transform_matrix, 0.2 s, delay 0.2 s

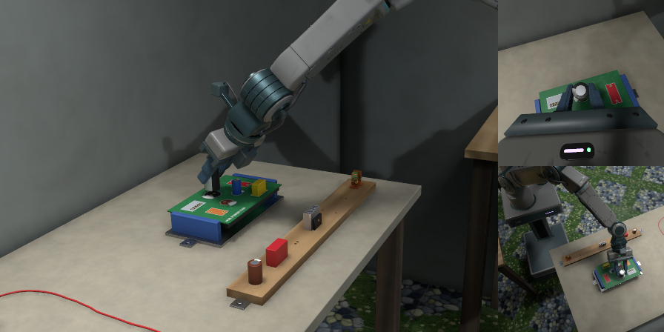R 689 381 83, 64 -8 -76, -14 -99 -1, 28. Camera -1 1240 490, 54 -77 -34, -83 -56 -4
matrix: 0.752 -0.137 0.645 0.689 -0.108 -0.991 -0.084 0.381 0.650 -0.007 -0.760 0.083; gripper: 0.028

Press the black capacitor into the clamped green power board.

matrix: 0.751 -0.137 0.646 0.689 -0.108 -0.991 -0.084 0.380 0.651 -0.006 -0.759 0.072; gripper: 0.000
